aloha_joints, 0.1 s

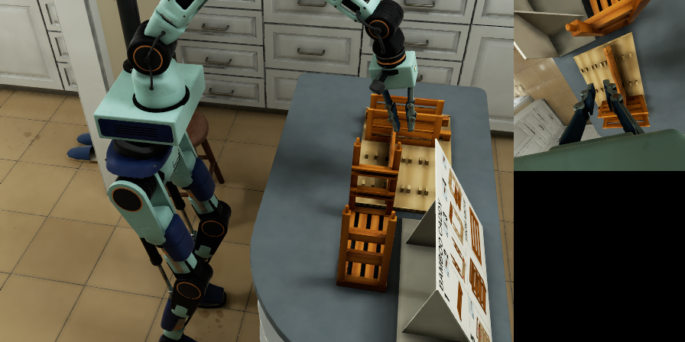R joints -6 35 -16 84 18 48 79, 654 -38 227, 25 5 -97, -96 12 -25, 22. Torso joints 424. Base. Camera 577 -1245 1130, -17 72 -67, 98 20 -4
[-0.098, 0.616, -0.280, 1.473, 0.320, 0.841, 1.387, 0.16, 0.424, 0.000, 0.000, 0.000]

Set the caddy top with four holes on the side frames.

[0.000, 0.747, -0.190, 1.314, 0.393, 1.060, 1.287, 0.16, 0.424, 0.000, 0.000, 0.000]
